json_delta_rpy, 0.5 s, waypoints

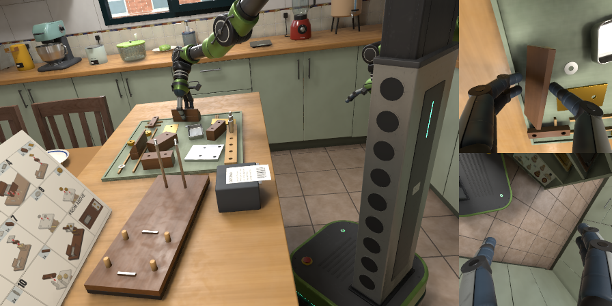R 152 -224 856, 42 -2 -91, 91 -4 42, 126, tips 0 -75 146, 12 74 147, -12 74 147. L 656 318 902, 1 1 -100, -60 80 0, 42, tips 0 30 145, 12 -29 147, -12 -29 147. Base. Camera -510 947 1386, 72 -51 -47, -62 -77 -11

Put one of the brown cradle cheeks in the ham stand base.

{"right": {"position": {"x": 0.1, "y": -0.1, "z": 0.0}, "index": {"index_x": 0.0, "index_y": -0.1, "index_z": 0.0}, "middle": {"middle_x": 0.0, "middle_y": -0.1, "middle_z": 0.0}}, "left": {"position": {"x": 0.1, "y": -0.1, "z": -0.1}, "grip": 0.19, "thumb": {"thumb_x": 0.0, "thumb_y": -8.0, "thumb_z": 0.5}, "index": {"index_x": 0.0, "index_y": 9.8, "index_z": 0.0}, "middle": {"middle_x": 0.0, "middle_y": 11.5, "middle_z": 0.0}}}
